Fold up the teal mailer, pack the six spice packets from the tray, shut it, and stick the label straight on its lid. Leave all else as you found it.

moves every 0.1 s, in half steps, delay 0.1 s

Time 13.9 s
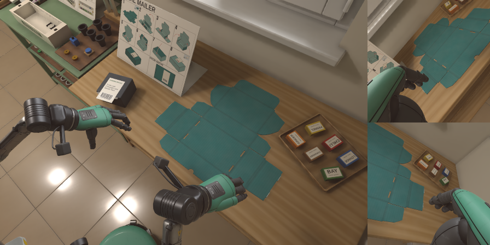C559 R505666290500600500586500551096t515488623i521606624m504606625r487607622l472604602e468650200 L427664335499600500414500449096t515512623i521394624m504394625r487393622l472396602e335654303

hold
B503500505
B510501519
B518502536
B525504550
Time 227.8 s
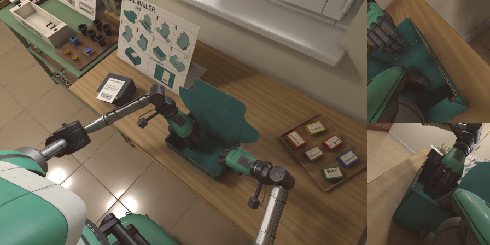C559 R517713326474594523427465559005t515540622i521559625m504560625r488562621l473566609e512683231 L476715356492599508423489562096t516503624i521402626m500381621r488401622l472403606e387681346

Rt501508498i500493498r500499500l500499500
R498526502r500498499
hold
hold
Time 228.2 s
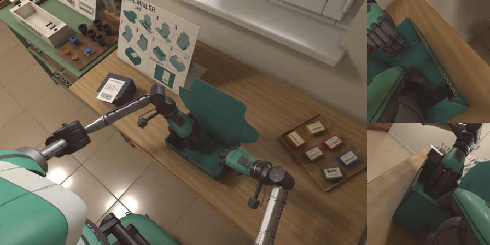C559 R517713326474594523427465559005t515539622i521559625m504560624r488561621l472566609e512683231 L476715356492599508423489562096t516503624i521402626m500381621r488401622l472403606e387681346

R498520502496500498500m500499500
R496514502492500495500
R496510504491500493500
R496504504491500493500
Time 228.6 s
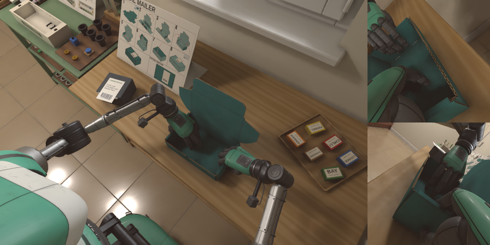C559 R517713326477595520426470560005t515539622i521559625m504560625r488561621l473566609e513683231 L476715356492599508423489562096t516503624i521402626m500381621r488401622l472403606e387681346

R496500504491500493500
R496496504493502492500m500498499l500499500
hold
R498498502498500498500r500500501
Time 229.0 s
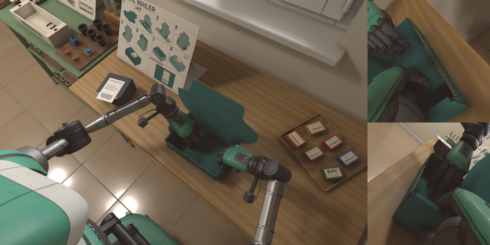C559 R517712326483597515425477562006t515538623i521558625m504560624r488561621l473565609e514681232 L476715356492599507423489563096t516503624i521402626m500381621r488401622l472403606e387681346

Ri500495498l500499500
Rt501510497i500494498r500499500
Rt500499500i500503500m500503500r500503499l500505500
Rt500500499i499503500r501503500
Rt500501500i499505501r501506502l500506500
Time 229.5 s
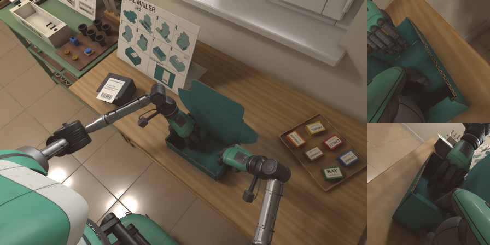C559 R517712326483598514425478562006t515538623i521559625m504560624r488561621l473565609e514681232 L476715356492599507423489563096t516503624i522402626m500381621r488401622l472403606e387681346

Rt500502500i499506501m501504500r501506502l500506500
Ri499506501r500506502l500506500
Ri500505500m500504500r500506501l501505500
Ri500505500m500504500r500505501l501504500
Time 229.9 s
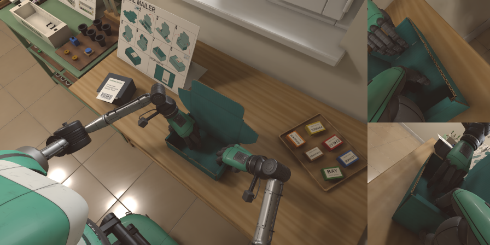C559 R517712326483598514425478562014t515536624i520566626m505565624r489568623l473573609e514681232 L476715356492599507423489563096t516503624i521402626m500381621r488401622l472403606e387681346

Ri500505501m500505501r500504500l501503500
Ri500506501m500505501r500504500l502503500
Ri500506500m500505500r500504500
Rm500505500r500504500l501502500
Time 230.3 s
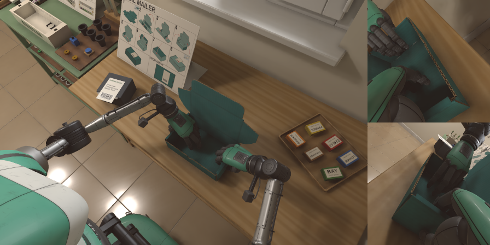C559 R517712326483598514425478562020t515536624i520572627m505570625r489574624l474578609e514681232 L476715356492599507423489563096t516503624i521402626m500381621r488401622l472403606e387681346

Ri500505500m500505500r500504500l500502500
Ri500506500m500505501r500504500
R500498500i500506500m500505500r499504500l499502500 L500508500
R504474498i501505500m500505500r499504499 L498486500
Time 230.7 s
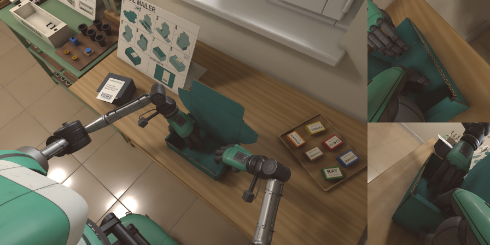C559 R517712326483598514425478562026t515536624i520579627m505576625r489579624l475580609e514681232 L476715356492599507423489563096t516503624i521402626m500381621r488401622l472403606e387681346

R510446493i501505500m500505500r500504499 L498458500
R515420487500504500500i500505499m500505500r500504499l500501500e523472488 L498424500
R522410478498516498500i500505499m500506500r500505500 L492406501
R547432462492542497500i500505499m499506500r500505500l500501500 L474416504500490498500
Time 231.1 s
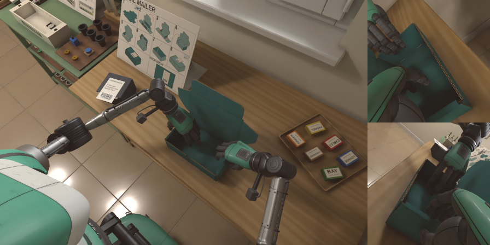C559 R519702325483598514425478563030t515538623i521585626m505583625r488584623l475582609e517678231 L476707356491599508423488562096t516503624i521402626m500381621r488401622l472402606e388678348

R574466448486568495500i500506500m499506501r500505499l500501500 L453438510498476494500
R588484441485582493500m499506500r500504499 L425464516497462488500
R590486441485586493500i500503500m500505500r499504499l500501500 L405482521495452484500
R587492451488586495500r499504499 L395492524495446482500
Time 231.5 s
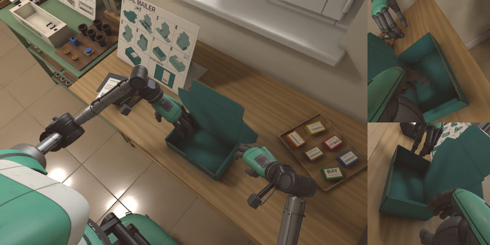C559 R534691315493599512460487591038t515539623i521592626m504590626r488590622l475583609e521674215 L467692358495600506413492549096t516503624i521402626m500381621r488401622l472402606e378677350

R584500464490586495500l500501500 L394494524495444482500
R580508472494586496500 L395494522495446484500e365500444
R578514476496586496500 L399492522495448484500e382502429
R581514478496586496500l500501500 L399492520495448484500e403514409
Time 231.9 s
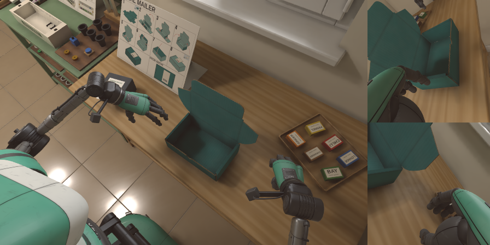C559 R552691305502600506523494597040t515539623i521593626m504593626r487594621l475584609e522670204 L444690363507600503401506510096t516503624i521402626m500381621r488401622l472402606e347679341

R581514480494588496500 L401494519495450484500
R581514480494588496500 L433498515497466490500
R583514480496588496500l499501500 L473502508
R583516482494588496500
